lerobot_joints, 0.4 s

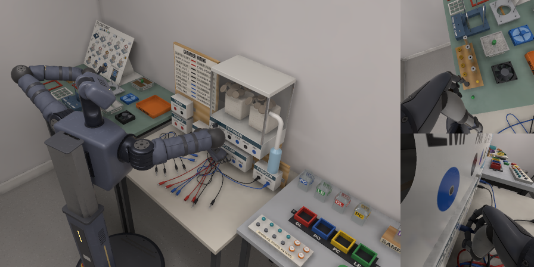R joints 88 38 -123 88 -125 85 -3, 586 -357 836, 43 -11 -90, -26 -96 -1, 0, tips 16 37 106, 19 59 109, 7 45 63, -10 44 56, -22 42 50. L joints -12 115 14 126 -80 76 -43, 413 340 1057, 17 -49 -85, 0 -87 50, 72, tips 15 12 123, 16 -106 124, 6 -44 74, -10 -40 66, -21 -39 60. Torso joints 698. Base. Camera -743 -964 2133, 69 40 -61, 51 -86 1
{"right_j1.pos": 88.5, "right_j2.pos": 38.1, "right_j3.pos": -123.5, "right_j4.pos": 88.1, "right_j5.pos": -124.7, "right_j6.pos": 85.4, "right_j7.pos": -3.3, "right_grip.pos": 0, "right_thumb_x.pos": 15.9, "right_thumb_y.pos": 37.2, "right_thumb_z.pos": 105.8, "right_index_x.pos": 18.8, "right_index_y.pos": 59.2, "right_index_z.pos": 108.6, "right_middle_x.pos": 6.7, "right_middle_y.pos": 44.7, "right_middle_z.pos": 62.7, "right_ring_x.pos": -10.2, "right_ring_y.pos": 43.8, "right_ring_z.pos": 55.7, "right_little_x.pos": -22.4, "right_little_y.pos": 42.2, "right_little_z.pos": 50.5, "left_j1.pos": -11.6, "left_j2.pos": 114.8, "left_j3.pos": 14.5, "left_j4.pos": 126.0, "left_j5.pos": -80.2, "left_j6.pos": 76.0, "left_j7.pos": -42.7, "left_grip.pos": 75, "left_thumb_x.pos": 15.1, "left_thumb_y.pos": 12.3, "left_thumb_z.pos": 123.0, "left_index_x.pos": 15.5, "left_index_y.pos": -105.6, "left_index_z.pos": 123.8, "left_middle_x.pos": 6.2, "left_middle_y.pos": -44.1, "left_middle_z.pos": 73.9, "left_ring_x.pos": -9.9, "left_ring_y.pos": -40.2, "left_ring_z.pos": 66.2, "left_little_x.pos": -21.0, "left_little_y.pos": -39.1, "left_little_z.pos": 59.5, "t1.pos": 697.9, "forward.pos": 0.0, "left.pos": 0.0, "turn_left.pos": 0.0}

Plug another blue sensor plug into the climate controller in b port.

{"right_j1.pos": 89.5, "right_j2.pos": 39.0, "right_j3.pos": -122.9, "right_j4.pos": 90.8, "right_j5.pos": -123.6, "right_j6.pos": 88.1, "right_j7.pos": -1.5, "right_grip.pos": 7, "right_thumb_x.pos": 15.3, "right_thumb_y.pos": 31.6, "right_thumb_z.pos": 106.2, "right_index_x.pos": 17.1, "right_index_y.pos": 64.5, "right_index_z.pos": 108.0, "right_middle_x.pos": 6.6, "right_middle_y.pos": 44.2, "right_middle_z.pos": 64.3, "right_ring_x.pos": -10.3, "right_ring_y.pos": 43.3, "right_ring_z.pos": 56.7, "right_little_x.pos": -22.3, "right_little_y.pos": 41.7, "right_little_z.pos": 51.0, "left_j1.pos": -11.5, "left_j2.pos": 114.7, "left_j3.pos": 14.4, "left_j4.pos": 126.0, "left_j5.pos": -80.3, "left_j6.pos": 76.0, "left_j7.pos": -42.7, "left_grip.pos": 75, "left_thumb_x.pos": 15.1, "left_thumb_y.pos": 12.0, "left_thumb_z.pos": 123.1, "left_index_x.pos": 15.7, "left_index_y.pos": -105.7, "left_index_z.pos": 124.2, "left_middle_x.pos": 6.1, "left_middle_y.pos": -44.1, "left_middle_z.pos": 73.8, "left_ring_x.pos": -10.0, "left_ring_y.pos": -40.3, "left_ring_z.pos": 65.7, "left_little_x.pos": -21.6, "left_little_y.pos": -39.1, "left_little_z.pos": 60.1, "t1.pos": 698.0, "forward.pos": 0.3, "left.pos": 0.0, "turn_left.pos": 0.0}
